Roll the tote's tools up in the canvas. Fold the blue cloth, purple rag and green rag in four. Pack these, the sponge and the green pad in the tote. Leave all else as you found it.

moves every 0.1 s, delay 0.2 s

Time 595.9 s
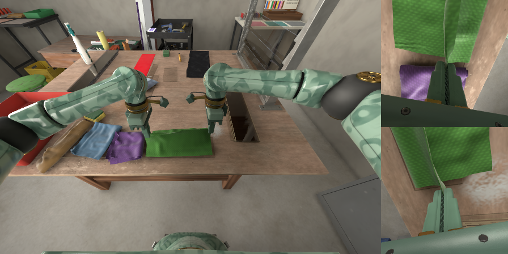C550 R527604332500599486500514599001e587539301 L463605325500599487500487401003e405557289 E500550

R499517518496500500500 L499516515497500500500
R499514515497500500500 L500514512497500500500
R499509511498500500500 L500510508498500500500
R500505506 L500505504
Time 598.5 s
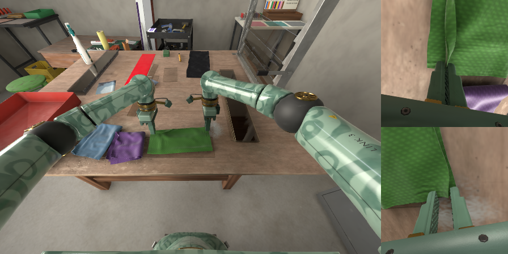C550 R526619348500598480500520598017e568551302 L462620340499598479500479402003e419565294 E500550

R500499500
hold
hold
hold
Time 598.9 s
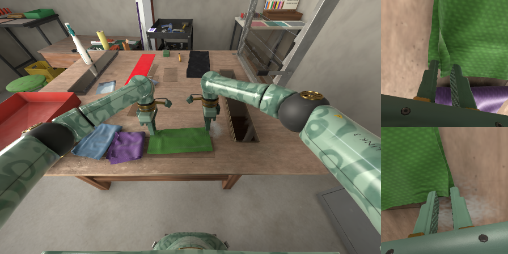C550 R526619349500599483500517599017e570551302 L462620341499598483500483402019e418566293 E500550

hold
R500498503501500500500 L500498504502500500500
R499497507504500500504 L500497509504500500503
R499492509506500500500 L500491512506500500500
R500486508507500500500 L500486512508500499505
R501480504507500500500 L499481509508500499500
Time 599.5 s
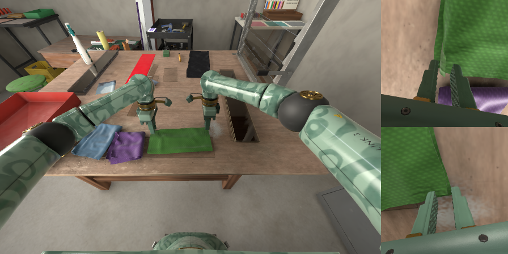C550 R526619351500599486500514599021e570550302 L462619343499599486500486401022e419566293 E500550

R501478500506500501503 L499479505506500500500
R503479495504500500500 L499478499504499500500
R505480492503500500500 L498480494503500500503
R507482490502500500500 L497482491503500500500
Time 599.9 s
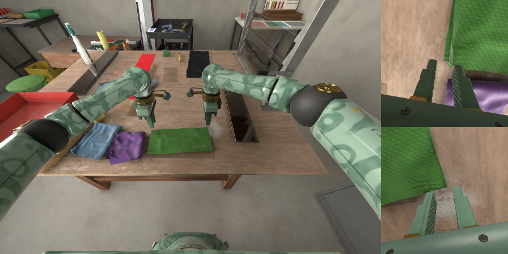C550 R526611352500600496500504600024e575546303 L461612347500600496500496400024e416563293 E500550

R508482489502500500503 L497482489502500500500
R509483488502500500500 L497482488502500500500
R509483488502500500500 L497483488502500500503
R509483488502500500500 L496483488502500500500
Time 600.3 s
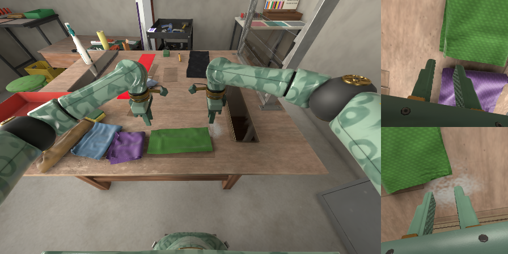C550 R529603348500600499500501600027e583541302 L460604343500600499500499400027e411560292 E500550

R508483489 L497484488502500500500
R507486491501500500500 L497486491
R505490493501500500503 L498489493501500500500
R503495496
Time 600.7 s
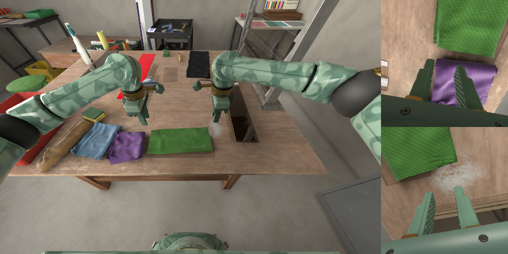C550 R533596343500600503500497600027e592535300 L459597338500600503500503400030e405555290 E500550

L500498498
hold
hold
hold
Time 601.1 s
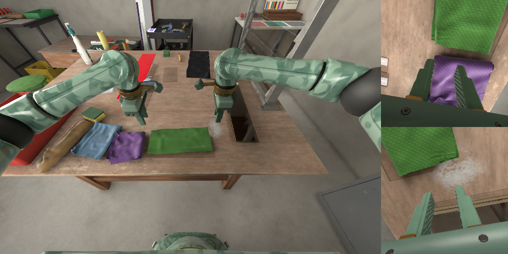C550 R534595342500600503500497600030e593535299 L459595337500600504500504400030e404554290 E500550

R500499499
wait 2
R500499496500503500500 L504499501500503500500
R500500492500507500500 L509500503500508500500
R500500487499512500500 L516500505499513501500e516506508
R500500484499516500500 L520500506499516501503
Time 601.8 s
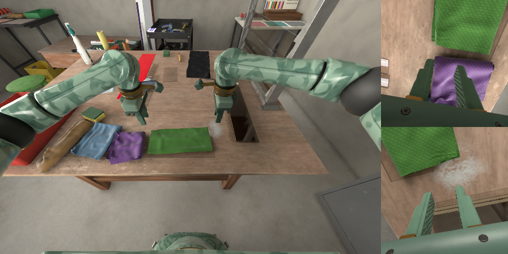C550 R534595341500600503505497600030e594534299 L460595338500600503495503400030e406554291 E500550

R500500482499518500500 L522500507499517500500
R501500481499518500500 L521501507500517500500
R500500481499517500500 L521501507500517500500
R500501482499517500503 L522500507500518501500
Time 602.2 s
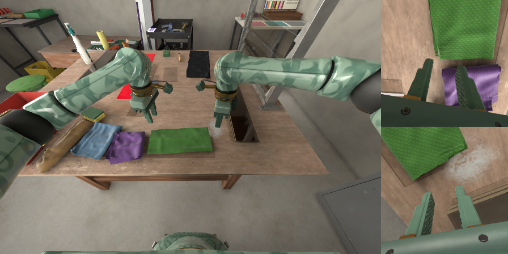C550 R533595335500600502526498597030e595532298 L468595340501600502475502403033e412556294 E500550

R500500483499518500500 L522500507500518501500
R500501483499518500500 L522500507500517500500
R499501483499517500500 L521501507499517500500
R498502485499517500500 L521501506499518500500
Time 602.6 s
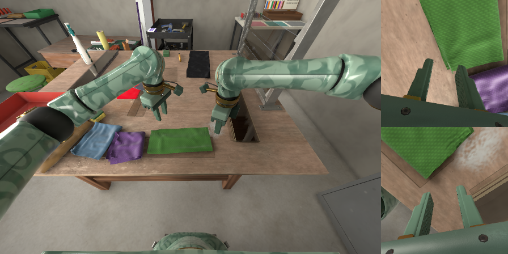C550 R533595328500600501549499587033e598529297 L477596344500600501451501413033e422557297 E500550

R498504488500517500500 L522502505500518500500
R497505490500517500500 L524503504500517501500
R496505492500517501500 L526505503500517501500
R495505494501517501500 L528507502500517501500e532507501
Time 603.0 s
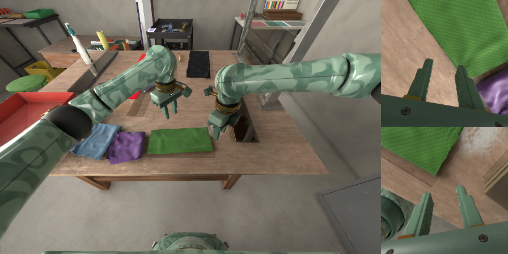C550 R533597322500600501572499570033e598527296 L487597347500600499428499430033e435558300 E500550

R495506496501518501500 L529509501500517501500
R494507498501518501500 L530508500499517501500
R493508499502517501500 L529508500499517501500
R493508499502517501500 L529508500500518501500
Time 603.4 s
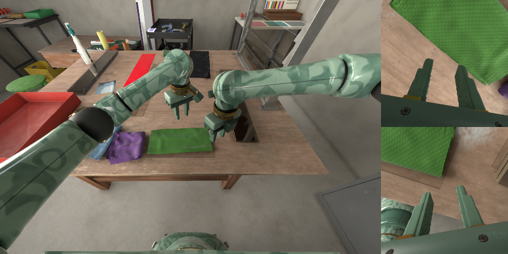C550 R530600320499600502587500549033e597526297 L499601347498600498413497450033e448560300 E500550

R493508499501517501500 L529509500500518501500
R494509500501517501500 L530509500500517502500
R495509500502517501500 L529509500500517501500
R496509500502517501500 L528510500500517501500
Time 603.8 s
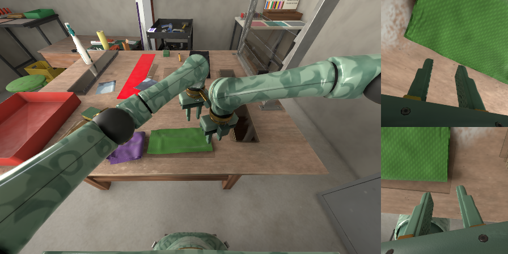C550 R528603320499600504596500529033e595526298 L509604348496600497404495471033e459559299 E500550

R496514500501514501500 L524514500500514501500
R497520500501510501500 L522519500500509501500
R501522500 L515522501501505500500
R503520499 L508519501
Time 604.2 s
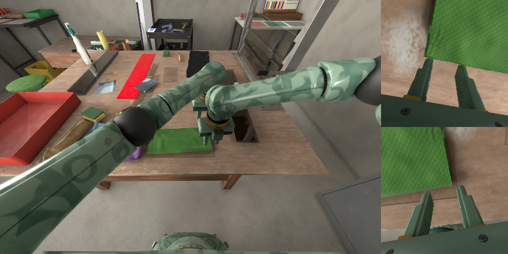C550 R526610321498600506600501506033e592529299 L521611347493600497400492494033e478554294 E500550

R502512499 L503511501
hold
hold
hold
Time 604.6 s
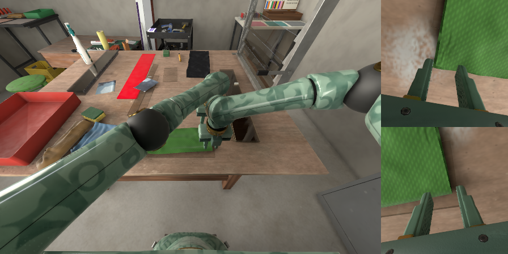C550 R527616320498600507600501505033e592533299 L523616348493600498400493495033e483554292 E500550

R500501500
R500503500
R499506500
R499508500
R499508501
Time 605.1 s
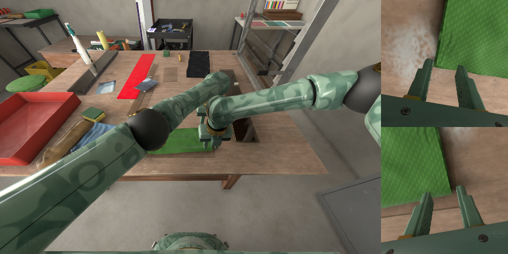C550 R527616321498600507600501506033e592533299 L523616348493600498400493495033e483554292 E500550

R499506501
hold
hold
hold
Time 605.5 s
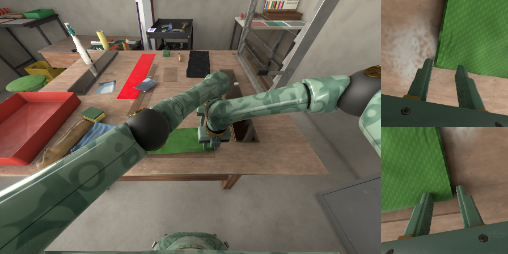C550 R526620321498600507600501506033e591535300 L523616348493600498400493495033e483554292 E500550

R500500499
R500501499
R500503500
R500503500
R500503500
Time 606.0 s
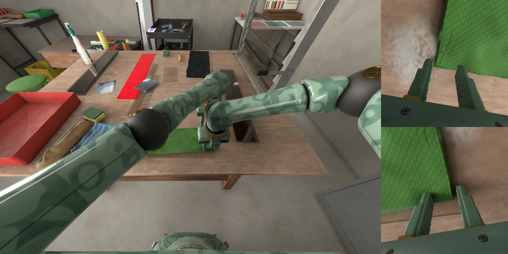C550 R526620321498600507600501506033e591536300 L523616348493600498400493495033e483554292 E500550

hold
R500503499
hold
R499502499500500500495
R498502499
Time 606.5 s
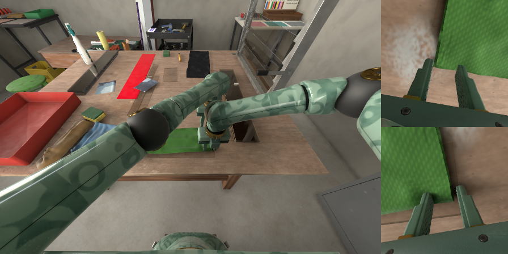C550 R526620321498600507600502506033e591536300 L523616348493600498400493495033e483554292 E500550

R497502499500500499491
Re490487503
Re484474504
Re483472503
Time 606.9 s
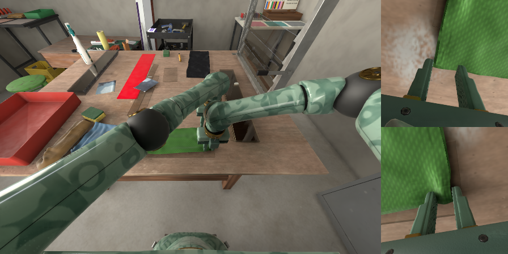C550 R525620321498600507600502506022e590536300 L523616348493600498400493495033e483554292 E500550

Re479473502
Re475468500
Re476472499
Re476479499
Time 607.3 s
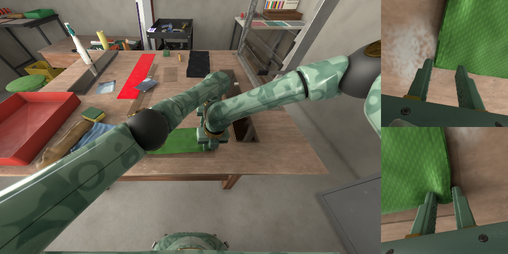C550 R525620321498600507600502506022e584525301 L523616348493600498400493495033e482554292 E500550

R501503500e480482498
hold
hold
hold
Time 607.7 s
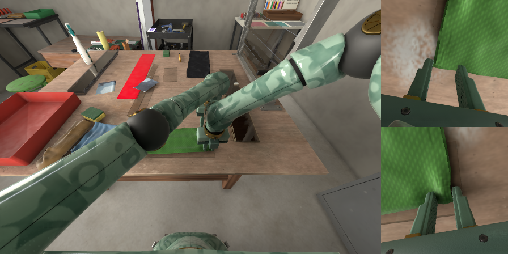C550 R525620321498600507600502506022e575515300 L523616348493600498400493495033e483554292 E500550

R500503500
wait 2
R500502500
R500502500500501499490
R500502500500501500490
hold
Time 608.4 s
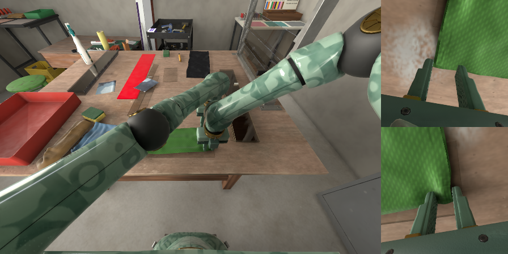C550 R525620321498600507600502506022e574514300 L523616348493600498400493495033e483554292 E500550

R501503500
R501503500500500499495
R501502500
hold
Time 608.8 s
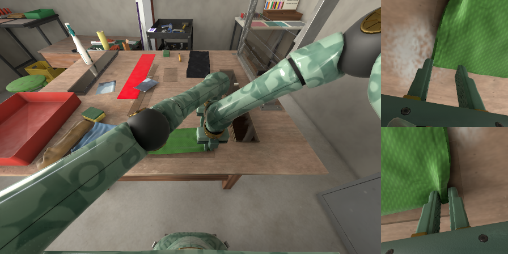C550 R525620321497600507600502505013e574514300 L523616348493600498400493495033e483554292 E500550

hold
R501503499500500500495
hold
R501502500
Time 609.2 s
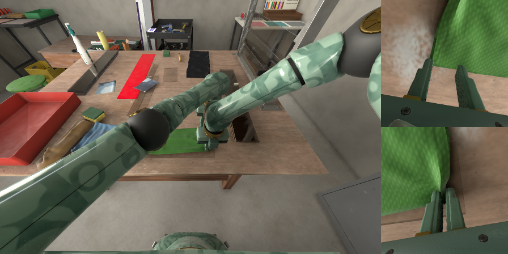C550 R525620321498600506600502505004e574514300 L523616348493600498400493495033e483554292 E500550

hold
hold
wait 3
R500498500501500503500
R499496499503500505500e515501498
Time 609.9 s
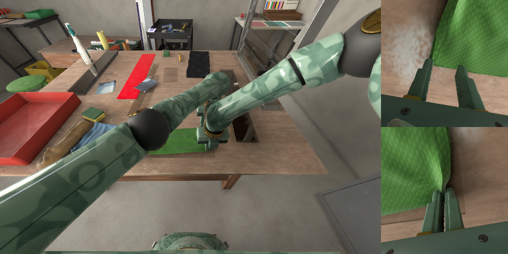C550 R525620321497600506600502505004e574515300 L523616348493600498400493495033e483554292 E500550

R498493499503500507500e520504498
R498492499503500508500e521503497
R498491500503500508500e523503496
R498491500503501508500e522506496
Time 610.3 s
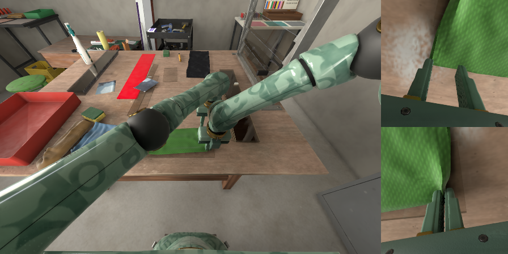C550 R524619321490599509599510505004e579515300 L523616348493600498400493495033e483554292 E500550

R498491500503501508500e524506495
R498492499502500508500e521506495
R499495499502500505500e512504497
Re504502499
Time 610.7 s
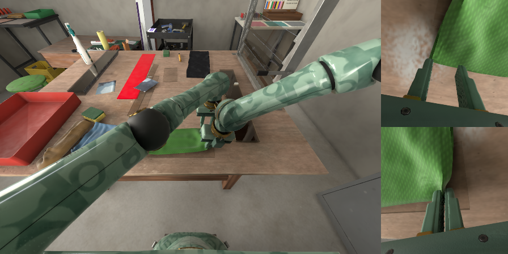C550 R524615321478596514597522505004e590517298 L523616348493600498400493495033e483553292 E500550

R499499500
hold
L500500499500500500503
L501501498500501500500
